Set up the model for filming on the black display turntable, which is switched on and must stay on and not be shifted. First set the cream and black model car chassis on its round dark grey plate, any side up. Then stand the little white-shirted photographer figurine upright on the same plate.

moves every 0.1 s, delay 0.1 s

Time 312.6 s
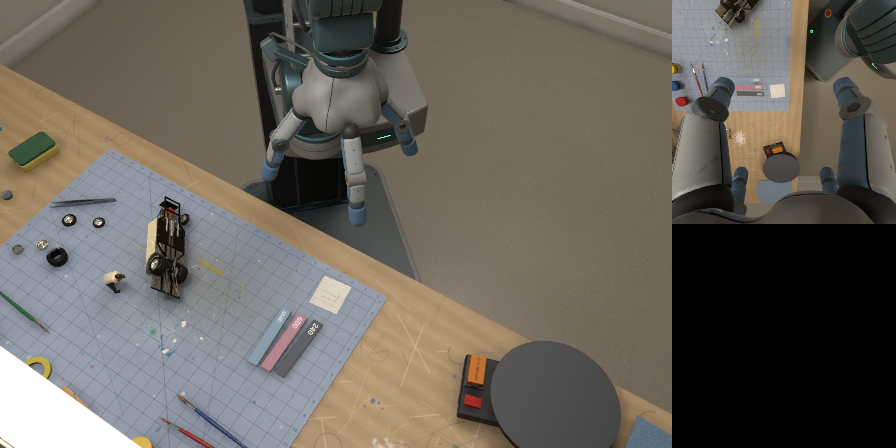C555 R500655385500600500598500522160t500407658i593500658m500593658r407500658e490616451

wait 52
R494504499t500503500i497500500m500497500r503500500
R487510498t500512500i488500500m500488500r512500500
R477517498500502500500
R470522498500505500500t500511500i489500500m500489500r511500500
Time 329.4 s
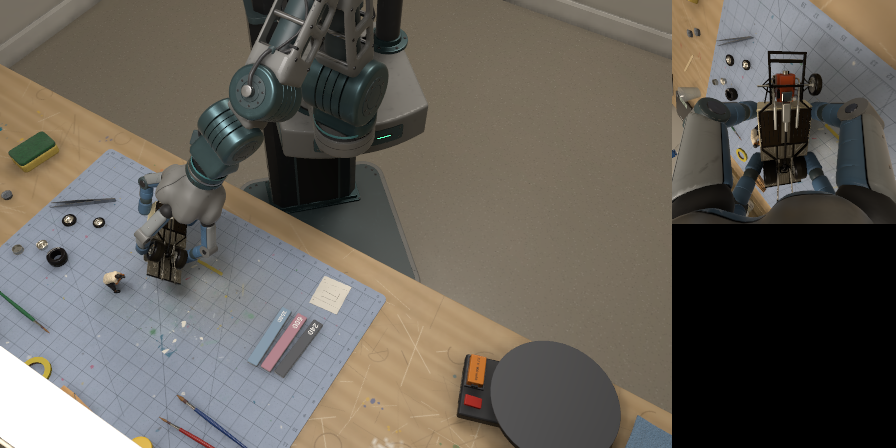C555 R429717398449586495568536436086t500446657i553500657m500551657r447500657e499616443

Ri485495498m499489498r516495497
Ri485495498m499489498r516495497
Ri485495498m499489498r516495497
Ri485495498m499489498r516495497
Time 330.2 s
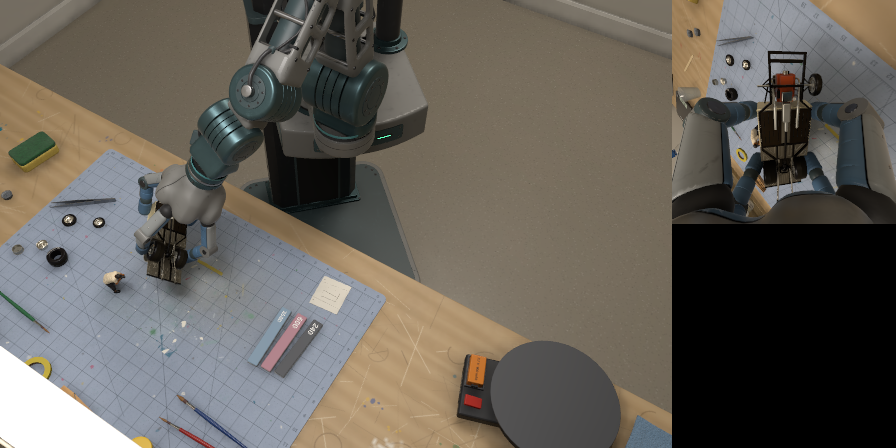C555 R429717398449586495568536436086t500446657i553500657m500551657r447500657e499616443

Rt500512498i485494498m499490498r516494497
Ri485494498m499490498r516494497
Ri485494498m499490498r516494497
Ri485494497m499490498r516494497
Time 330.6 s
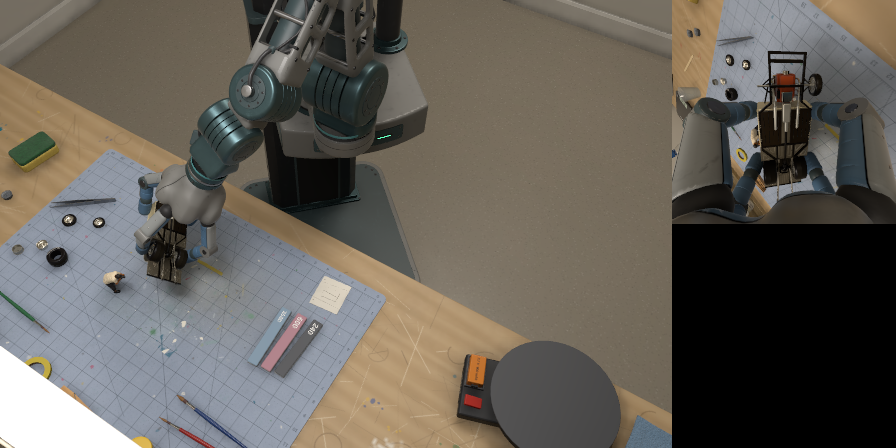C555 R429717398449586495568536436086t500446657i553500657m500551657r448500657e499616443

Ri485494497m499490498r516494497
Ri485494498m499490498r516494497
Ri485494498m499490498r516494497
Ri485494498m499490498r516494497
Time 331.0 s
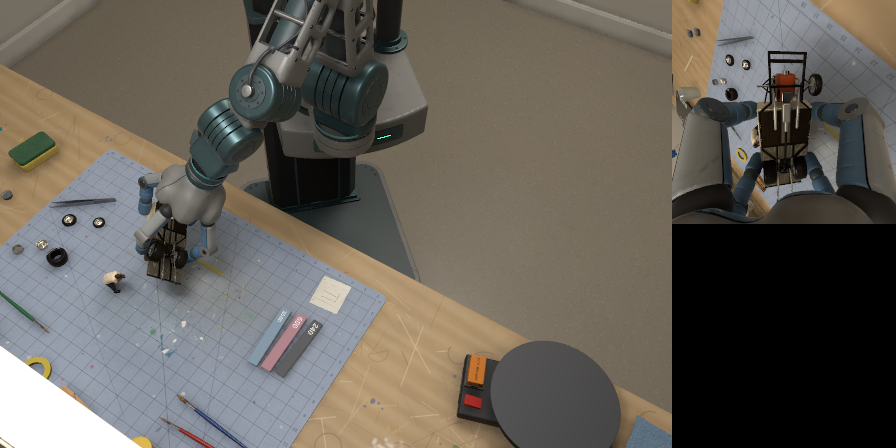C555 R429717398449586495568536436086t500446657i553500657m500551657r448500657e499616443

Ri485494498m499490498r516494497
Ri485493498m499491498r516493497
R500498500i485493498r516493497
R502491499i485493498r516493497
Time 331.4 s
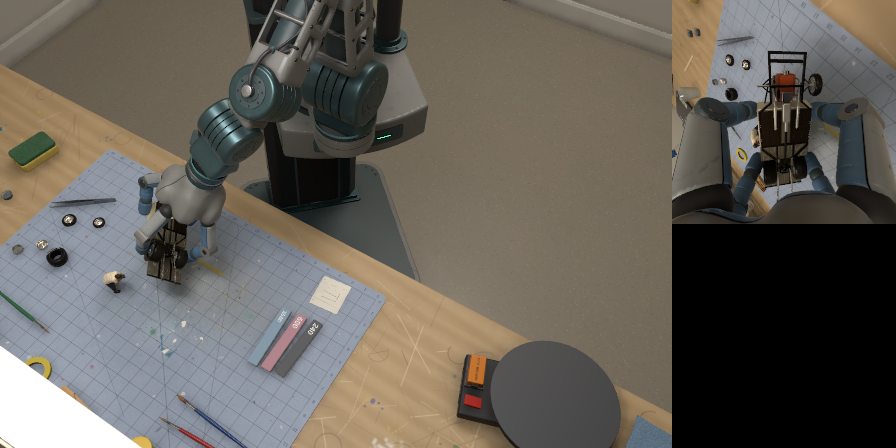C555 R429717398449586495568536436086t500446657i553500657m500551657r448500657e499616443

R506481498i485493498m499491499r516493497
R517474493500498500500i485493498m499491499r516493497
R528472488500495500500i485493498m499491499r516493497
R540477483500488500500i485493498r516493497
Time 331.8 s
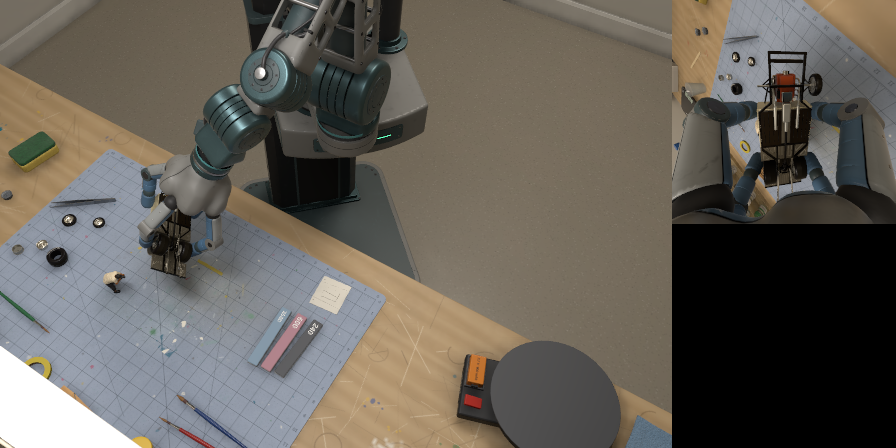C555 R436707395449586493570536438086t500446657i553500657m500551657r448500657e506616449

R548483480500482500500i485493498m499490498r516493497
R551489479500477500500i485493497m499490498r516493497
R551493479500475500500i485493497m499490498r516493497
R550497480500474500500i485493498r516493497
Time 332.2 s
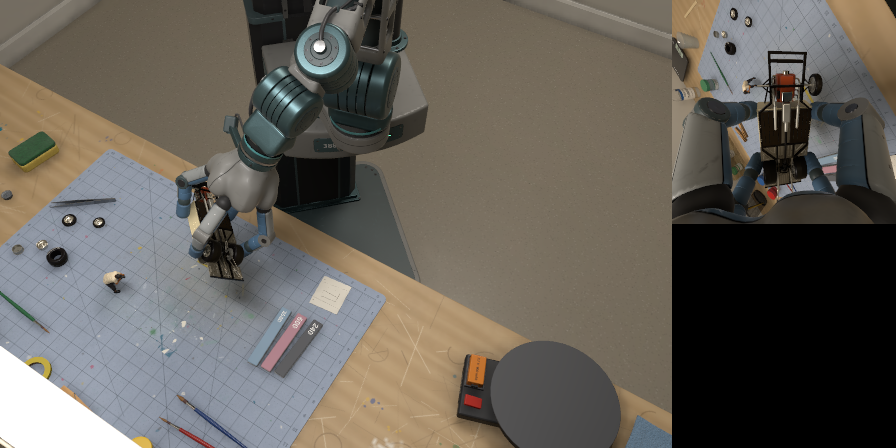C555 R457701386453585477585537463086t500446657i553500656m500551657r448500657e513617460

R549499480500473499500i485493498r516493497
R549500479501473499500t500511499i485493498r516493497
R549499479500474500500i485493498r516493497
R550500479500474500500t500512498i485493498r516493497
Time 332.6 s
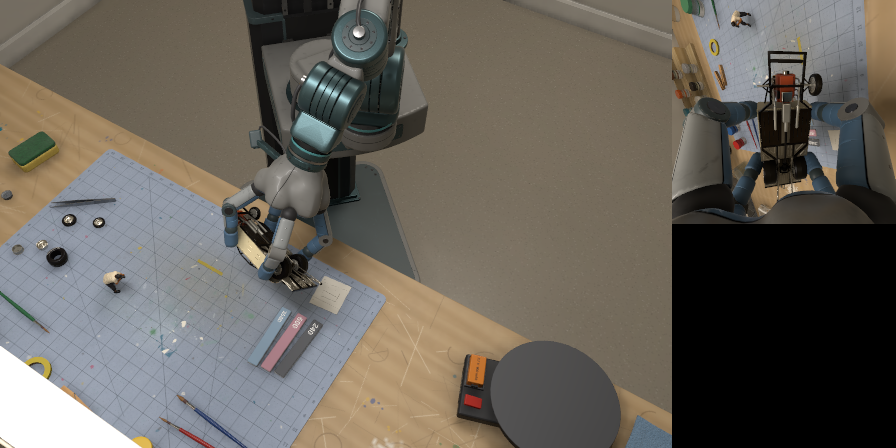C555 R476701378464586463593537494086t500446657i553500657m500551657r448500657e515617466

R550500480500473499500i485493498r516493497
R548500479500473499500i485493498r516493497e500499499
R548499479500474499500i485493498r516493497
R549499479500474499500t500511499i484493498r516493497
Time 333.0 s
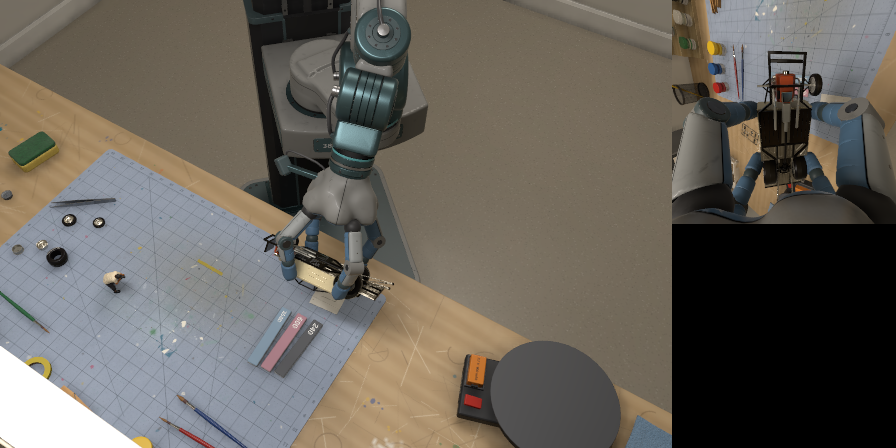C555 R500701368483586452586537534086t500446657i553500657m500551657r448500657e515617466

R548500478499473499500i484493498r516493497
R548500478499473499500i485493498r516493497
R549500479500473499500t500512498i485493498r516493497
R549500478500473500500i485493498r516493497
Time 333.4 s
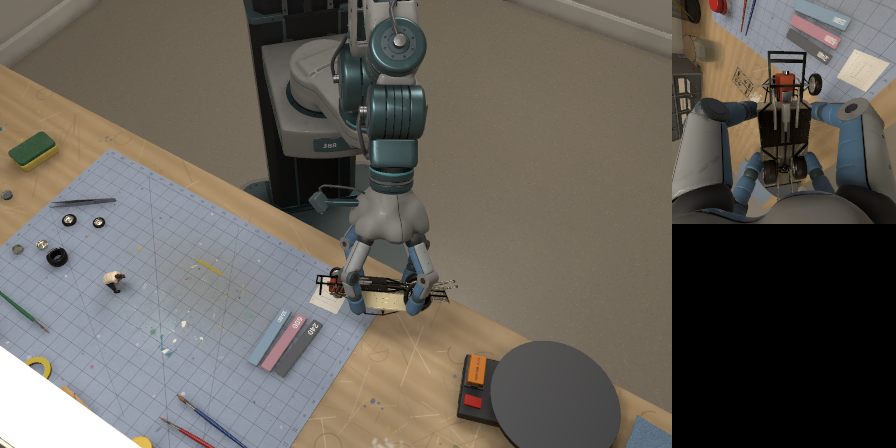C555 R522701360503586449566536565086t500446657i553500657m500551657r448500657e514616458

R548500478499474499500i485493498r516493497
R548500478499474499500i485493497r516493497
R549500477500474499500i484493497r516493497
R550503476500477499500i484493497r516493497
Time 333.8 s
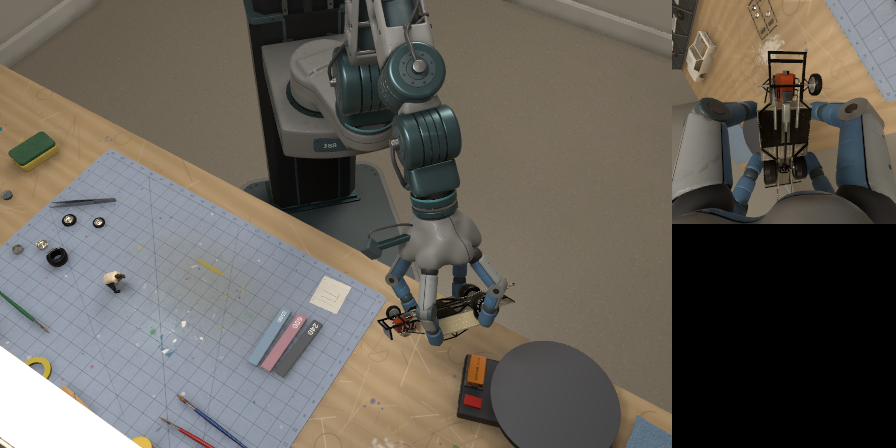C555 R544701350522586454537536586086t500446657i553500657m500551657r448500657e514616444

R552506475500481499500t500511499i485493498r516493497
R552510477499488499500i485493498r516493497
R547515479499495499500t500511498i485493497r516493497
R538520483t500512498i485493498r516493497
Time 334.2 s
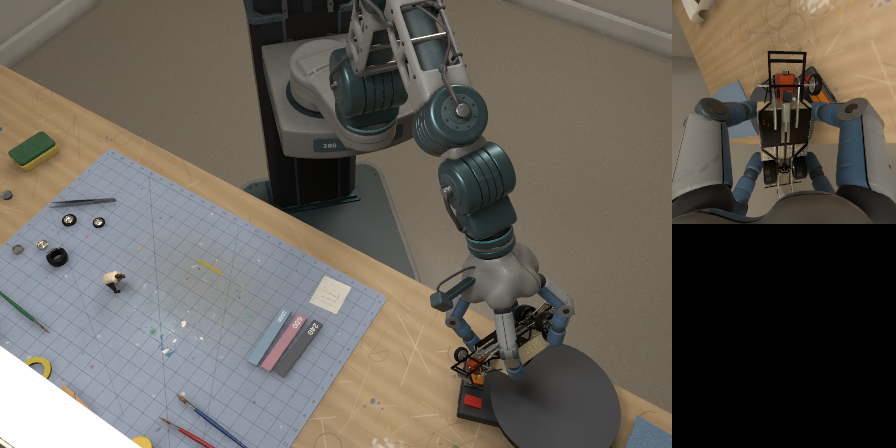C555 R563705342531586460520536591086t500446657i553500657m500551657r448500657e519619432

R528523487i485493498r516493497
R517524491i485493497r516493497
R508524495i485493497r516493497
R502520498i485493497r516493497
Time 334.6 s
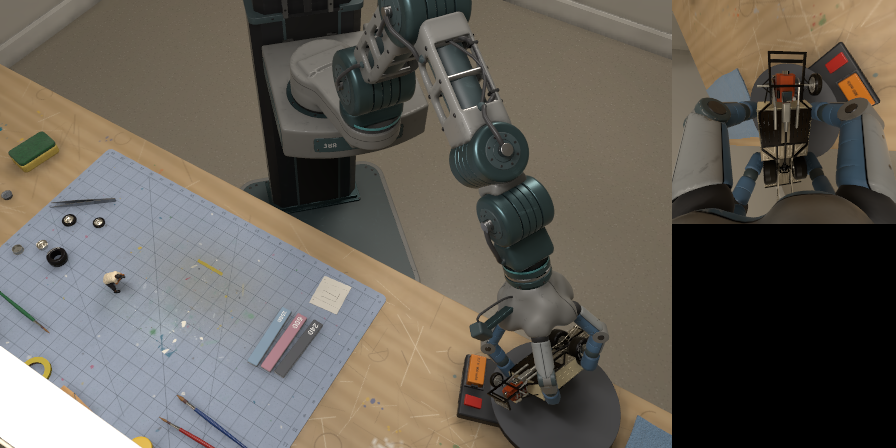C555 R575716337531586459520536591086t500446657i553500657m500551657r448500657e528625421

R499514500t500511498i485493498r516493497
R499507500500500500500i485493498r516493497
Ri485493498r516493497
Rt500512498i485493498r516493497
